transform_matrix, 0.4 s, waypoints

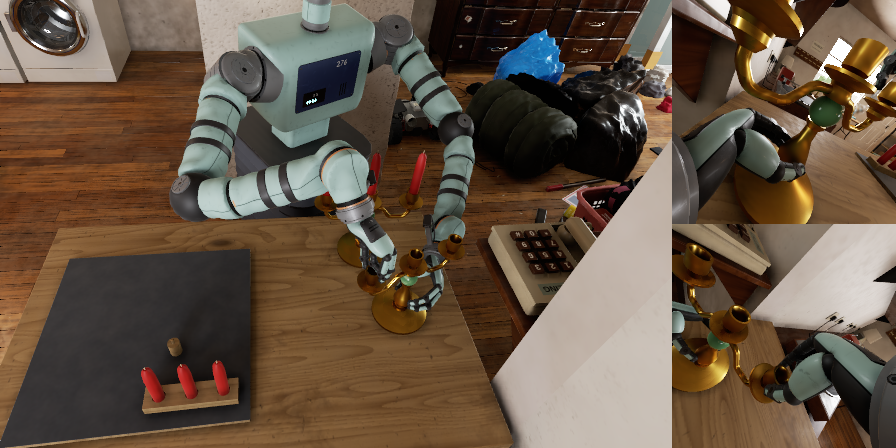R 566 -238 188, 4 -3 -100, 100 8 4, 17, tips 13 19 105, 12 59 106, 5 38 58. L 585 -137 53, -14 -95 -26, -99 15 1, 31, tips 13 -16 105, 18 -58 105, 4 -60 106. Base. Camera 884 -623 790, -53 47 -71, 61 79 7
right matrix: -0.078 0.996 0.040 0.566 0.996 0.079 -0.028 -0.238 -0.031 0.037 -0.999 0.188; gripper: 0.017; thumb: 0.013 0.019 0.105; index: 0.012 0.059 0.106; middle: 0.005 0.038 0.058
left matrix: -0.031 -0.989 -0.143 0.585 -0.260 0.147 -0.954 -0.137 0.965 0.008 -0.261 0.053; gripper: 0.031; thumb: 0.013 -0.016 0.105; index: 0.018 -0.058 0.105; middle: 0.004 -0.060 0.106
base: 0.000 0.000 0.000

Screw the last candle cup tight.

right matrix: -0.068 0.997 0.041 0.567 0.997 0.070 -0.034 -0.238 -0.037 0.038 -0.999 0.188; gripper: 0.013; thumb: -0.004 0.023 0.104; index: 0.028 0.056 0.106; middle: 0.005 0.038 0.057
left matrix: -0.034 -0.989 -0.143 0.585 -0.261 0.147 -0.954 -0.138 0.965 0.005 -0.263 0.051; gripper: 0.016; thumb: 0.011 -0.035 0.100; index: 0.017 -0.047 0.102; middle: 0.004 -0.052 0.102
